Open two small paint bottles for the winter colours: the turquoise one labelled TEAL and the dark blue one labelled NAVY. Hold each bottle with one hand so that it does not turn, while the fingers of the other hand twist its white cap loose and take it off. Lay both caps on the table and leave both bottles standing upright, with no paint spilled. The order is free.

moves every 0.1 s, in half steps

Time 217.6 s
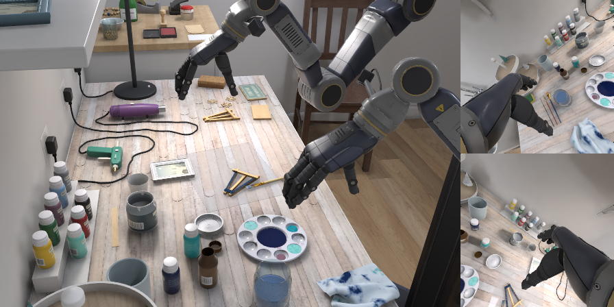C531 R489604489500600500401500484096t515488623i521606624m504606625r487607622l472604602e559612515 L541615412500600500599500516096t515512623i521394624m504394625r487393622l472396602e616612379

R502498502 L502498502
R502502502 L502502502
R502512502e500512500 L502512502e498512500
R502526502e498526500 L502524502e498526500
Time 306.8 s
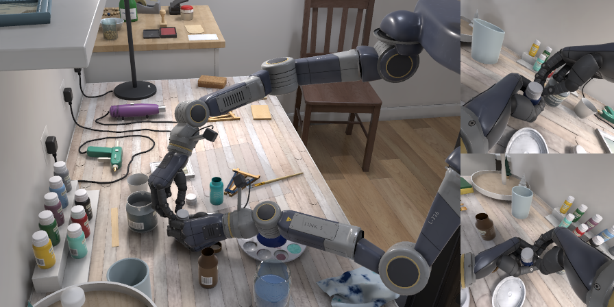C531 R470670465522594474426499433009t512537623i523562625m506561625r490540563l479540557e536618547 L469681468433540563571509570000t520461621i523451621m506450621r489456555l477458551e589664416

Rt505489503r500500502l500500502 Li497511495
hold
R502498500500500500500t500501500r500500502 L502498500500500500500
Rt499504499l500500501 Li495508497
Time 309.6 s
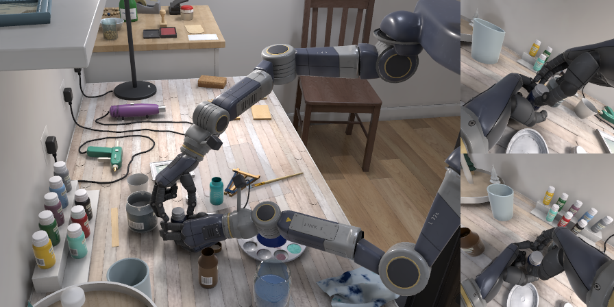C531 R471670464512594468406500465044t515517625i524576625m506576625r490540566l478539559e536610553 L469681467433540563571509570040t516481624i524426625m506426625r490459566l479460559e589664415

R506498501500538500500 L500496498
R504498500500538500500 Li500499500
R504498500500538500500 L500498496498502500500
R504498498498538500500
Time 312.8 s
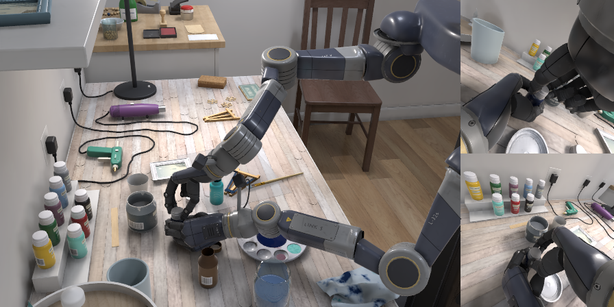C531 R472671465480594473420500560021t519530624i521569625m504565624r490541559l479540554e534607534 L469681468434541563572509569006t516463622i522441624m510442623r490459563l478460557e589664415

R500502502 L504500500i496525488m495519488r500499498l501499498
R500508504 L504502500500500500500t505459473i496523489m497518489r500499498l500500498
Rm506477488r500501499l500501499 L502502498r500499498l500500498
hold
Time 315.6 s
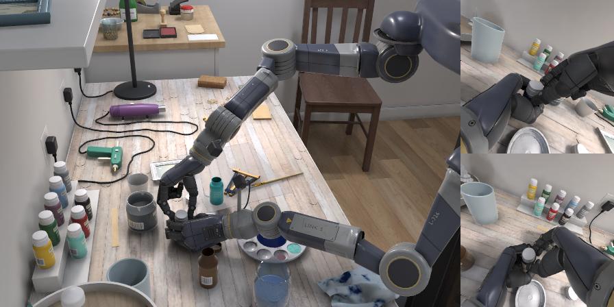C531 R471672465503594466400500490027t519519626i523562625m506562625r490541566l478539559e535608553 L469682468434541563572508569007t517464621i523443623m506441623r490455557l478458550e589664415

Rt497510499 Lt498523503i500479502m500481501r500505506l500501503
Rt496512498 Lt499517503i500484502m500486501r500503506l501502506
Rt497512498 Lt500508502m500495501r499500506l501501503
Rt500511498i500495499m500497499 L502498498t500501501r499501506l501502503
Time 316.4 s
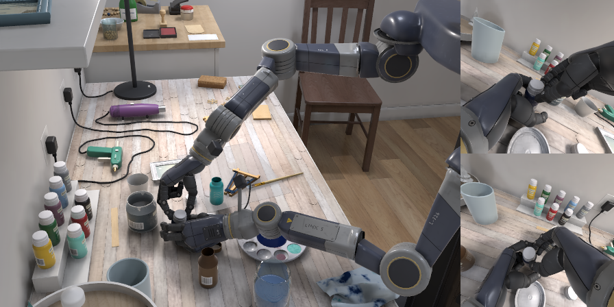C531 R471672466503594466400500491020t514528625i524565626m506561625r490541565l479539559e535607553 L469682468434541563572509569046t515484624i524423625m506423625r490460569l479462559e590664415

Rt500495501i500503500m500505501 Lr500500501
Rt501495500i500504500m500506500 Lr500500499
Rt501491499i500510499m500512499
Rt501493499m500511500 Lr500499497
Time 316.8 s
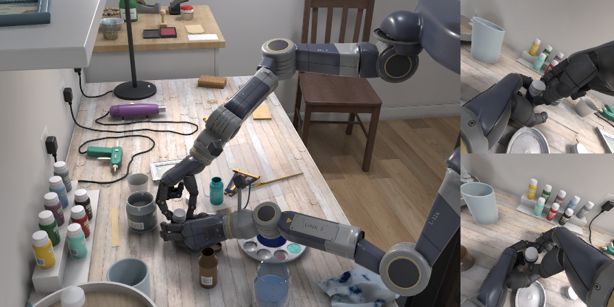C531 R472672466503594466400500490031t515522625i524569626m506567625r490541566l479539560e535607553 L469682468434541563572509569046t515484624i524423625m506423625r490461570l479462559e590664415

Rt500496499m500508500 Lr500499497
Ri500502500 Lr500500498
Lr500500499
R500498496510508499500 L505498494r500500499
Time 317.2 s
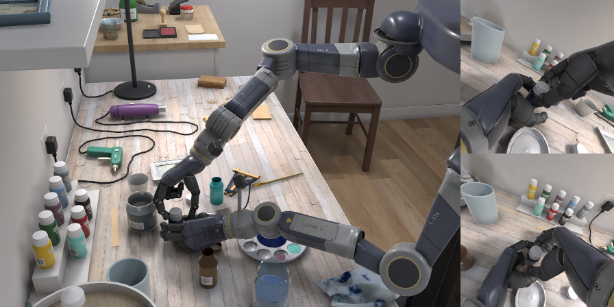C531 R472672466503594466400500490045t515517624i524577625m506576625r490541566l479539560e535607553 L469682468434541563572509569046t515484624i524423625m506423625r490460567l479462559e590664415

R501494492522518498500 L507496489
R501490488530522499500 L510496485
R499492490532524501500 L510496485
R499492492530524501500 L510496485
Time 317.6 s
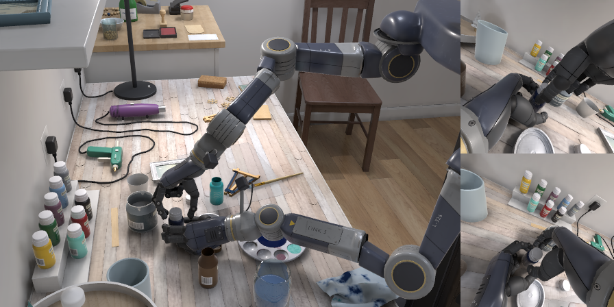C531 R471671464500599485400501506045t515517624i524577625m506577625r490541566l479539560e533603540 L470681465434541563572509569046t515484624i524423625m506423625r490460566l479462559e592665414

R499492492530524499500 L509496487
R501494494520540498500e507494406 L507496491
R502496496508560499500
R502498500502570500500
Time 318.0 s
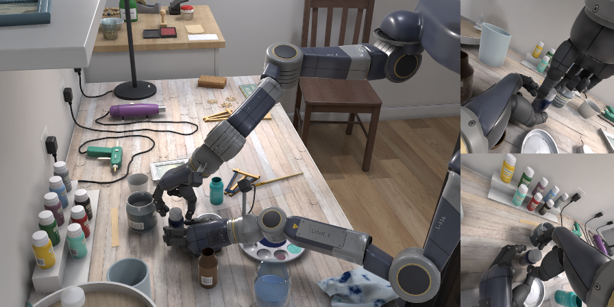C531 R470670464500600500407500537045t515517624i524577625m506577625r490541566l479539560e535601521 L472681463434541563572508569046t515484624i524423625m506423625r490460566l479462559e593665413

R502500500500570500500
R504500502500548500500
R506500503502520500500
R502498504
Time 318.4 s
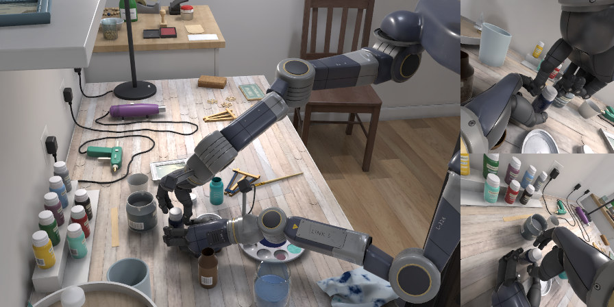C531 R471670464500600500425500567045t515517624i524577625m506577625r490541566l479539560e540605507 L472681463434541563572508569046t515484624i524423625m506423625r490460566l479462559e593665413

hold
Rt500502500i500499500m500498500 Lt500498500i500501500m500502500
R502498504t500503500m500499500 L500500502t500495500i500504500m500505500
R499498508498498502500t501518497i499492499m500492498r500500498l500500498 L499500506500500502500t500495500i500506500m500505500
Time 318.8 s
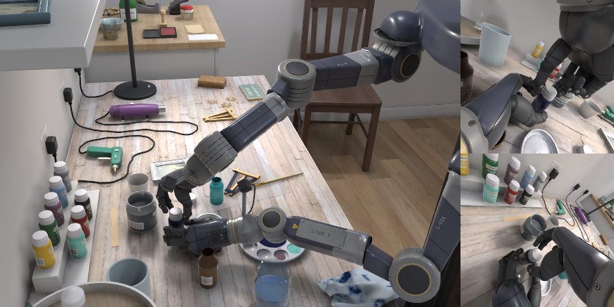C531 R471670464500600500426500567043t515518624i524576625m506576625r490541566l479539560e540605506 L471681463434541563572508569044t515483624i524424625m506424625r490460566l479462559e593665413

R499498510t500504500i500495500m500495500r500499500l501500500 Lt500495500m500505500
Rt500502500i500494500m500496500 L502500504t500496500i500504500m500505500
R502498502t499494501m500502501r500500501l500500501 Lt500499500i500499500m500505500
Ri500496500 Lt501486497i499507499m500506498r500500499l500499500
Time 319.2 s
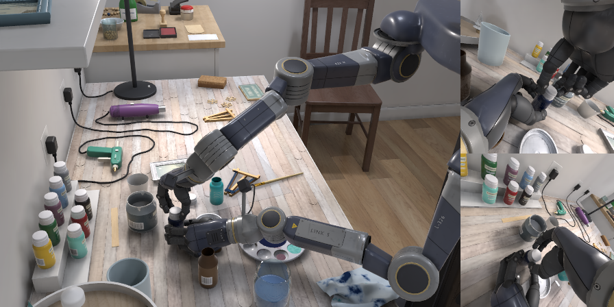C531 R470670465499600499425500567031t515524624i524569625m506571625r490540566l479539560e539605508 L471681464434540563572509569034t515479625i524428625m506431625r490460566l479462559e593665414

Rt500503500i500498500m500498500 Lt503464487i498518495m499515493r500500497l500499498
Rt502526493i499489497m499487496r500500498l500500498 Lt506449473i497527490m499523488l501500497
Rt505543481i497480493m499478491r500500497 Lt507449472i497527490m499523488r500500497l501499497
Rt505541480i497479492m499480491l501500497 Lt507449471i497529489m499525488r500500497l501499498
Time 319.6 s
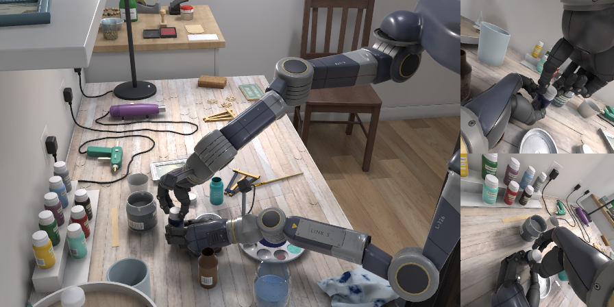C531 R470670465499600499425500566023t515529623i524567625m506568624r490540564l478539558e539605508 L471681464434540563572509569028t515475624i523430625m507433624r490460563l479461556e593665414

R502498502500478500500t505541479i497476491m500478490r500500497 Lt506451474i497528490m498524489r500500497l501500498
R502498502500450500500m500477490r500500497l501501498e475484570 Lt505456479i497524492m498521491r500500497l500500498
R502500504500432500500t505542477i496475490m499476489l501500498 L502496502500500500500t504463484i497520494m498518493r500500497l500500498
R502500504500418500500t502539481i496480493m498480492r500500497l500500498e480482597 Lt503470489i499516496m500513495l500500498
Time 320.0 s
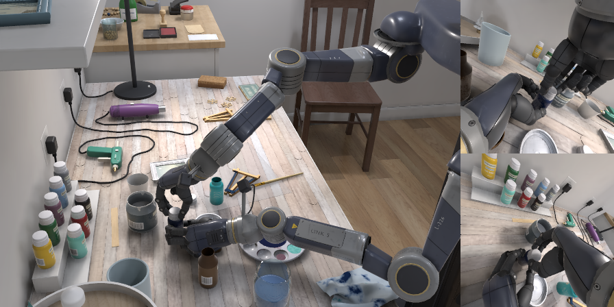C531 R470670465500600500408500540021t520529623i524565625m505566624r491540561l479540555e535602521 L471681463434540563571509569028t516475624i523430625m506433624r490460560l479460554e593665413

R502500502500408500500t498531486i497484494m500485494l500500498 L502498502t501478493i500512497m500509497r500499497l500499498
R504500500500404500500t494524491i500487496m503491497r500500497l500500498 Lt500486497i500508499m500505499l500499498
R504500498500404500500t489518494i499489497m502493498l500501498e500510578 Lt498491498i500506499m500503499r500499498l500499498
R504502496498414500500t486514495i500490497m502495498r499501498l500501498e501510552 Lt497491498i500505499m500502500r500499498l500499499
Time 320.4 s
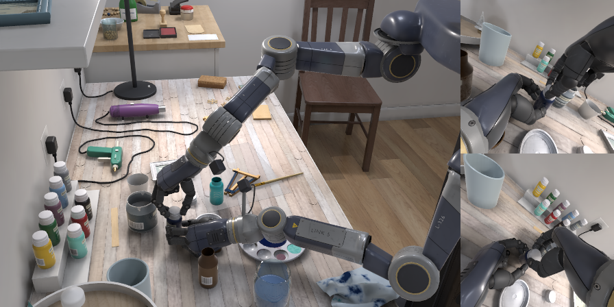C531 R470669466499600501404500472022t520530623i523567625m504566625r491540558l479540553e533601540 L471681463433540563571509570025t516473624i523431625m506435624r490459557l478459551e593665414

R507502495498424500500t490507498i499492498m502496499r499501498l500501498 Lt499492498i500506499m500501500
R506502497498428500500t495508498i500494499 Lt501500500i500502500m500499500r499498501l500500501
R502502500498430498500t501514496i499495499m501491497r500502499l500501499 Lt501499500i500502500m500501500r500499503l501501503
R502502498498432498500t505523493i499493498m500487496 Li500502500r500500504
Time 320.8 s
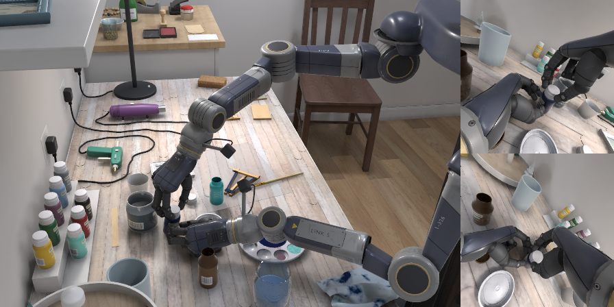C531 R470670465499600500432500426023t510527623i524563625m506568625r490541556l478541551e534608546 L471681463434540563571509570019t515469623i523434625m506435624r490458557l478459552e593665413

R504502496500432500500t506526491i499492497m500486495 Lt500505501i501499501m500498501r500502506l500502505
R504502498500432500500t505529489i498490496m499485494 Lr500501504l500501504
R504502498500432498500t504527490
R506500497498446498500 Lr500500502l501500502
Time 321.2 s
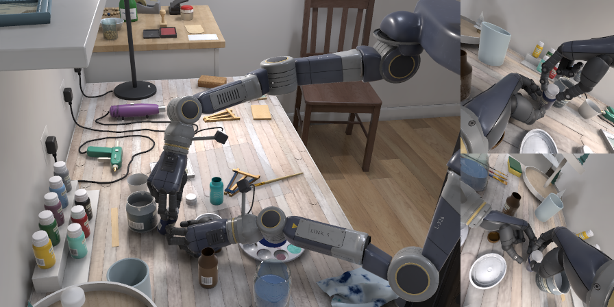C531 R469670466499600501470500404022t513529623i523563624m506568625r490542556l478542551e535614537 L471681463434540563571509570024t515472624i524432626m506434625r490459563l478461557e593665413

R509500495498472500500i499490497 Lr500500502
R509498495t503525491i499491497m501486494 Li500502500r500500502l500500502
Rt502523492m501487495 Li500503500r500500502
Rt501521493i499492498m501488496 Ll500500501
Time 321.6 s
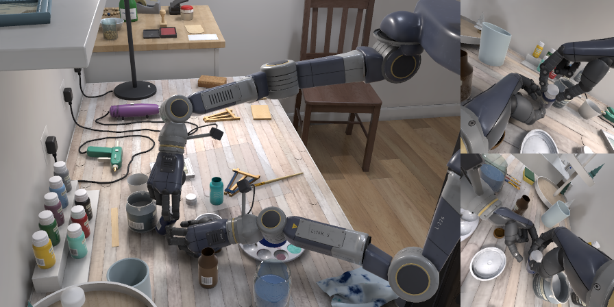C531 R469670466499600500488500401022t515528623i524564625m506567625r490542556l478542551e535614533 L471681463433540563571509570026t515474624i524431626m506434625r490459565l479461559e593665413

R506498497t500520494i499493498m500489496 L504496502t500509500i501493499m500490500
R502494500t500519494m500490496 L506494497t500513501i501486499m500486501
R502492502494506497500t500518495e499494506 L507492495i501485499
R502492504489520493500t500517495i499494498 Lt500506500m500494500
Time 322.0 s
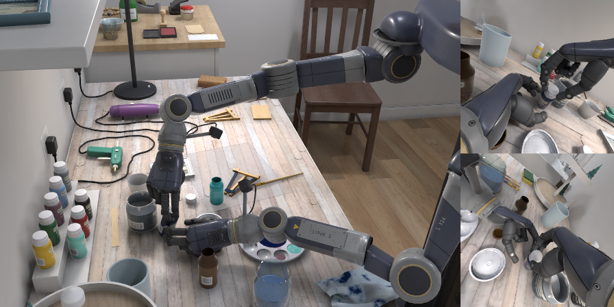C531 R469669465499600499488499401022t514528623i524563625m506568625r490542556l478542551e535613534 L472681463434540563572509569045t515483624i524422625m506423626r490459566l478461559e594665413

R501492506483528486500t501517495m500490496 Li499499500
R502494504481532484500 Li499503501
R502496502483532484500t502519494m500489496 Li499503500
R504498502485532484500t503522493i498493498m499487495 Li500502500
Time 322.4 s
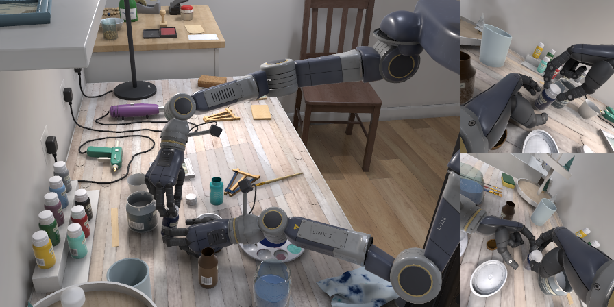C531 R469668466507599487467490406022t513528624i524563624m507568625r490542556l478542551e535616542 L472680462434540563572509569052t515486624i524419626m506420625r490459566l478461559e594665412

R504498500487532485500t503523492i498492498
R504500500487532485500t503524492m499486495
R506500503489534485500t503523492i498491497
R504500502489534485500
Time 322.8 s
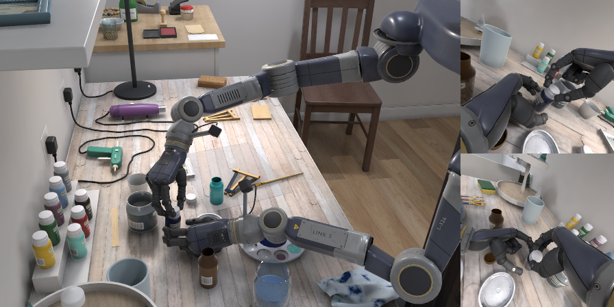C531 R470668465514596474444487418022t514529624i524564625m506568625r490542556l478542551e537620549 L472680462434540563572509569051t515486624i524420625m506419625r490459566l478461559e594665412

R504500500490532483500t502520493i499492497m500487495e504498520
R504502500492532481500t502516495i499494498m501489496r500501500
R504498500495536487500i499495498
R506498501499538494500t502517495
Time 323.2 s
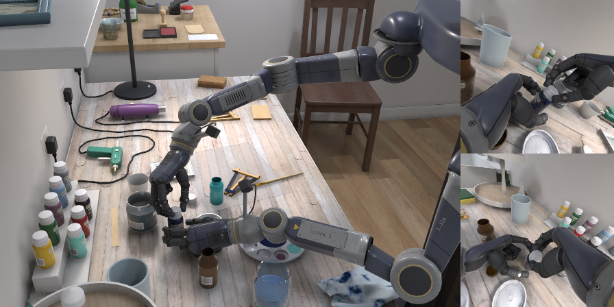C531 R470669465519591464424491436022t514528624i523564624m506568625r490543556l478542551e538618554 L472680462434540563572509569051t515486624i524420625m506419625r490459566l478461559e594665412

R508498501498538498500t502519494i499493498
R508498499500538500500t502521493i499492498m499487495
R508498497500538500500t502523492i499491497m499486494e493444505
R508498497500540500500t503524492
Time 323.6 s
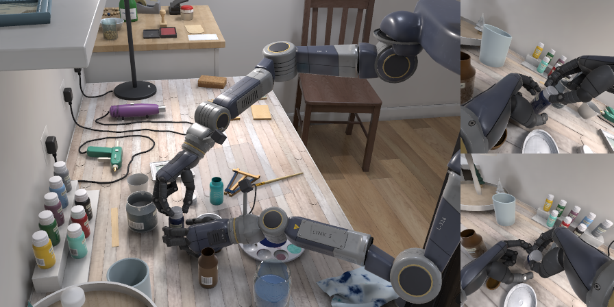C531 R471669465509591460409491461022t514529624i524564624m506568625r490543556l478542551e537609558 L472680462434540563572509569051t515486624i524420625m506419625r490459566l478461559e594666412

R508498497500540500500t503523492 L502498498
R506496499498540500500i498492498
R504498500498540500500t502522492
R504498498500540500500
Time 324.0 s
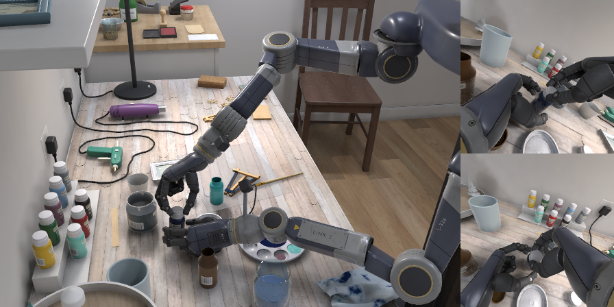C531 R471669465495591459401491493022t515529624i524564624m506568625r490543556l478542551e536604556 L472680462434540563572509569051t515486624i524420625m506419625r490459566l478461559e594666412

R504498498500540500500t502521493i498492498m500487495
R502498498498540500500t501518494i499493498m500488495e493504467
R504498498500538500500
R504498498500538500500t501517495i499494498m500489496
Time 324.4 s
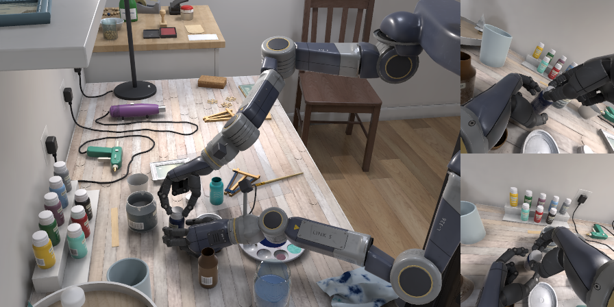C531 R471669464484591461402491519022t515529624i524564625m506568625r490543556l478542551e535606549 L472680462434540563572509569051t515486624i524420625m506419625r490459566l478461559e594666412

R502498498500538500500
R502498498500538500500
R504498498500538500500e497502449
R504500498500538500500t501519494
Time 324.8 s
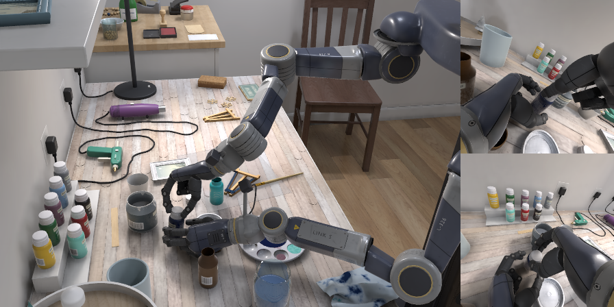C531 R471669464473591468413492549022t515528624i523564624m506568625r490543556l478542551e534607540 L472680462434540563572509569051t515486624i524420625m506419625r490459566l478461559e594666412

R502498500500530500500t502521493i499493498m500488495
Rt502523492i499492497m500487494
R502498502502504500500t502524491i498491497m500486494
hold
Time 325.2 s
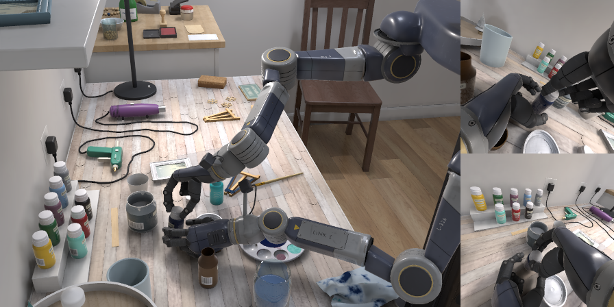C531 R471669464469591472421491561022t515529624i524563624m506567625r490543556l478542551e534608534 L472680462434540563572509569051t515486624i524420625m506419625r490459566l478461559e594665412

R502498500500500500500t502526490i498491497m500485494
R502498500503500494500t503527490i499490497
R500498498508500485500t502526490
R500498498508498483500t502524491i499491497m499486494
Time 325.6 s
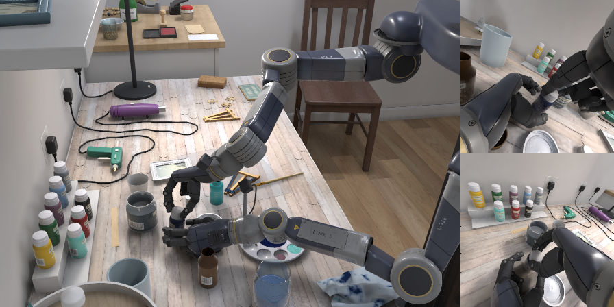C531 R471669464474593475421494561021t515529623i524563624m506568625r490543556l478542551e534607533 L472680462434540563572509569051t515486624i524420625m506419625r490459566l478461559e594665412

R502502498t502521493i498493498m499488495
Rt501511497i499496499m500493498
Rt500499500i500499500m501500500
R502500502t500499500i500501500m501501500
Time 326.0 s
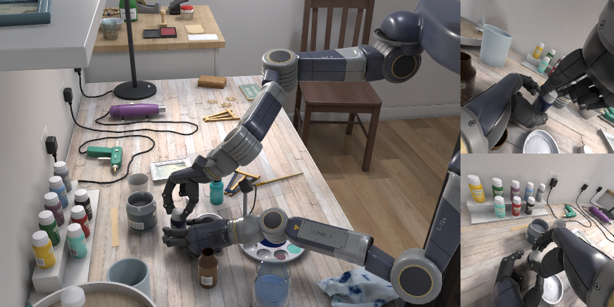C531 R471669464478594476420496560023t515528624i524564625m506568625r490543556l478542551e534608531 L472680462434540563572509569051t515486624i524420625m506419625r490459566l478461559e594665412

Rt500498500i500503500m500503500
Rt500498500i500504500m500504500
Rt500492500i500508500m500508500r500499502l500499501
Ri500508500m500505500r500500504l501497503
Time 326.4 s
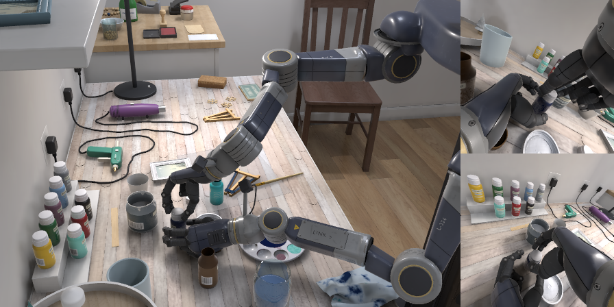C531 R471670464478594476420496560029t515525624i524567625m506572625r490543556l478542551e534608531 L472680462434540563572509569051t515486624i524420625m506419625r490459566l478461559e594665412

Rm500502500r500499505l501498505
Ri500503501r500497505
Rt500499501r500497504l500500502
R502500502496498500500r500498503l500500503
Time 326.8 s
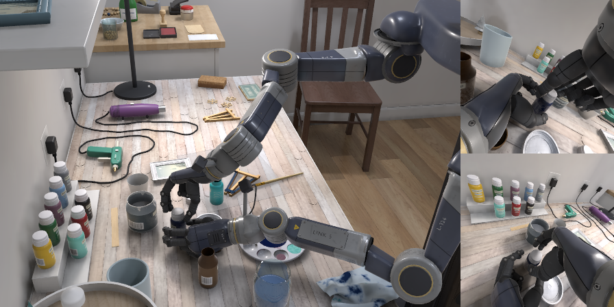C531 R471670464478594476420496560042t515518624i524575625m506575625r490540563l479539556e534608531 L472680462434540563572509569051t515486624i524420625m506419625r490459566l478461559e594665412

R503506506488492501500e500502536
R505506509484490502500r500500502l500500503
hold
hold
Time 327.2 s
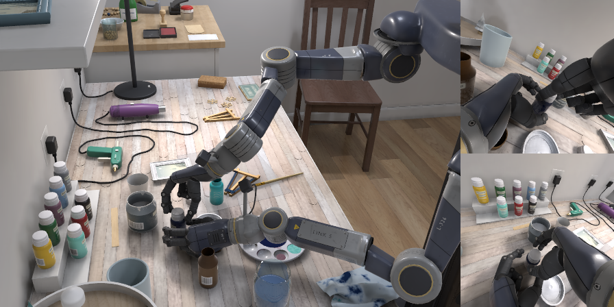C531 R472671465478592468417500556042t515518625i524575626m506575625r490539565l479539559e534608538 L472680462434540563572509569051t515486624i524420625m506419625r490459566l478461559e594665412

Rr500501501
hold
R502500502500498500500t500501500 L501500506t501495500i500502500m500502500
L498502518t502477496i499511499m500511498r500500498l500500498
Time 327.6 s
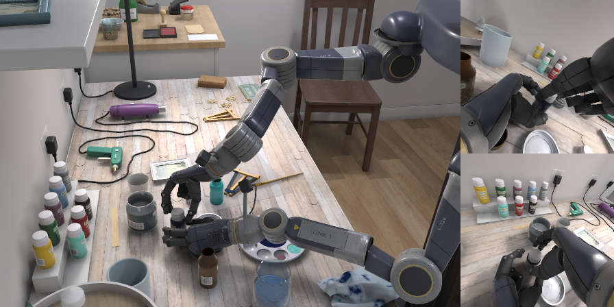C531 R472671465479592467417500556042t515518625i524575626m506575625r490540566l478539559e534608538 L472681462434540563572509569050t515485624i524420625m506420625r490459566l478461559e594665413

R502502502500498500500 L494502523t501494500i500503500m500503500r500501500l501500500
L490500519t502477494i499513498m500512497r500500498l501500499
L488498515t499509502i501499501m500499501r500500501l500500501
L491498511l500500501
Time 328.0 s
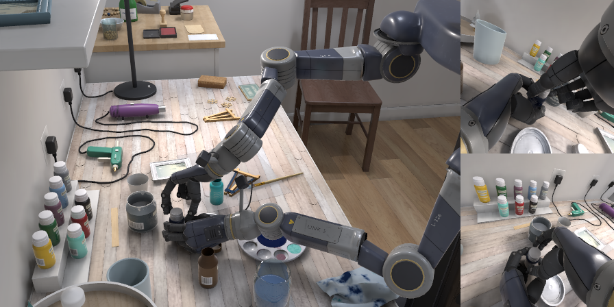C531 R472671465479592467416500555041t515519625i524575626m506575625r490540566l478539559e534609538 L469681467434540563572509569026t516470623i523430625m506428624r490460565l479461559e591665415

L495498508t498514502i501495501
R504498500 Lt499505500i500498500
hold
R502498500 Lt500499500
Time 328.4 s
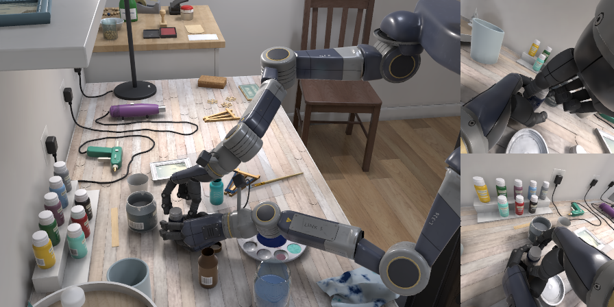C531 R472671465479592467416501555041t515519625i524575626m506575625r490540566l478539559e534609539 L469681468434540563572509569043t515483624i524425626m506425625r490460566l479461560e590664416

Rt500509500i500491500m500492500 Lt500494500i500506500m500505500
Rt500513500i500487500m500488500
Rm500488500 Lt500495500i500506500m500505500
Rt501510497i499495498m500496498r500500499 Lt500495500i500506500m500505500
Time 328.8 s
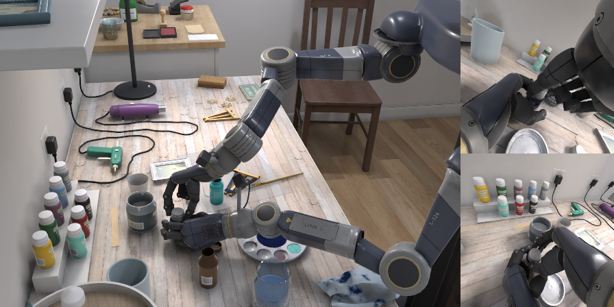C531 R472671465479592467416500555026t514526625i525567626m506567626r490540566l478539559e534609538 L469681468434540563572509569032t515477624i524431626m506430625r490459566l479461560e590664416

Rt503525491i498489496m500492496r500500497l501500498 Lt500496500i500506500m500505500
Rt505539482i497482493m499485492 Lt500496500i500506500m500505500
Rt505539481i497479492m499482492r500500497l501500497 Lt500495500i500507500m500505500
Rt505539481i496477491m499480491r500500497 Lt500495500i500501500m500505500
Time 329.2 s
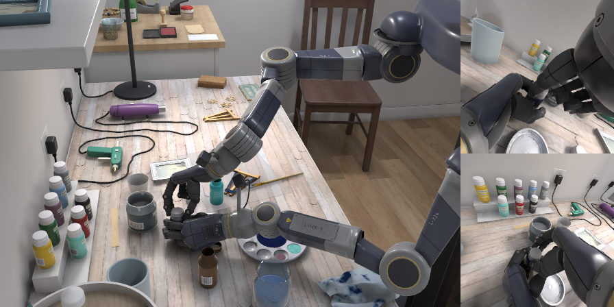C531 R472671465479592467416501555023t514530624i525567626m506567625r491540563l479539557e534609538 L469681468434540563572509569021t515472625i524437626m506436626r490459566l479461560e590664416

Rt506538482l500500498 Lt500495500m500506500
Ri496477492r500500497l500500498 Lt500495500m500506500
Rl500501498 Lt500495500m500500499
Rr499500497l500501498 Lt500499499i499503499m500502498
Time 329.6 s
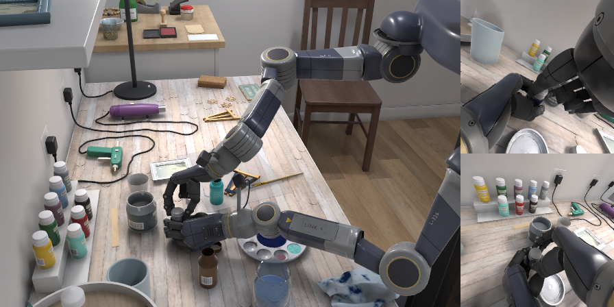C531 R472671465479592467416501555023t515529624i524567626m506567625r491540560l479540554e534609538 L469681468434540563572509569014t515467625i524436626m506439626r490460566l479461560e590664416

Lt502480492i498514496m500512494r500500499l500500499
Rr500501498l500501498 Lt505462479i496524490m499523488r500500497l500500497
Lt507456472i496526488m498525485l501500497
Lt507454468i496525487m498525484r500500497
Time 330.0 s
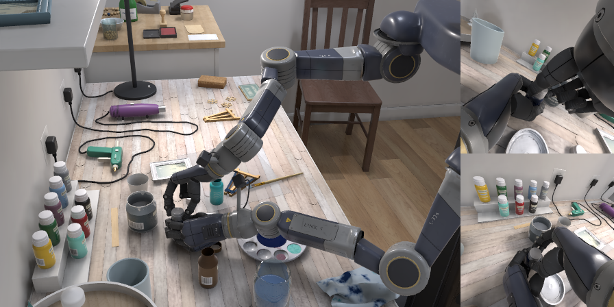C531 R472671465479592467416501555023t516529624i524567626m505566625r490541557l478541552e534609538 L468681468434540563572509569004t517462623i522442623m505444624r490459562l479461557e590664416

Rt504539481r499501499l500501499 Lt506455469i497523489m499523485r500499498l501499498
Lt504456470m498522486r500499498l500500498
Lr499499498l500500498
Rm500482492r500502499 Li497522490r499499498l500500498
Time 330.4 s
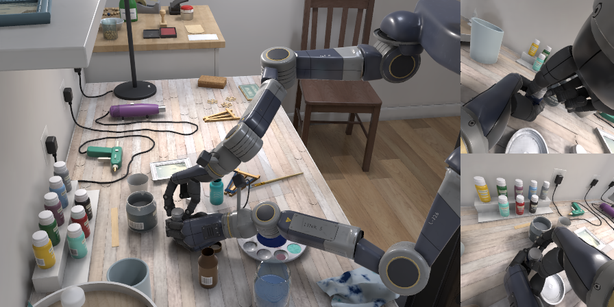C531 R472671464479592467416501555023t516529624i524567626m505566625r490542557l478542551e534609538 L469681468434540563572509569002t518461622i522443623m507446624r490456560l479461555e590664416

hold
R500498504502492502500 Ll500499498
R498498504502476502500
R497498506500464502500t502539481
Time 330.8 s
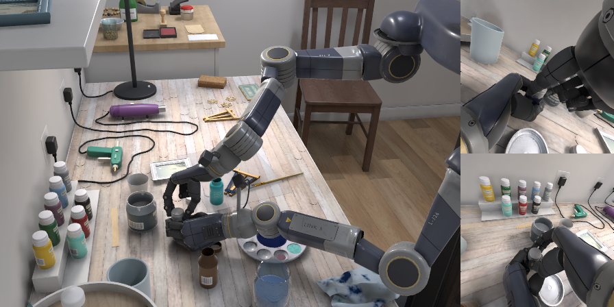C531 R472671464482592466412500548023t517529624i524567626m506566624r490543556l478542551e534608541 L468681468434540563572509569002t518461622i523443623m507446624r489455558l479460552e590664416

R497498506500460500500e502496538
R498498504500460500500 Lt503457471i496521491r500501499l500499499
R498498502500460502500
R498500502498460502500t497540481m500485494
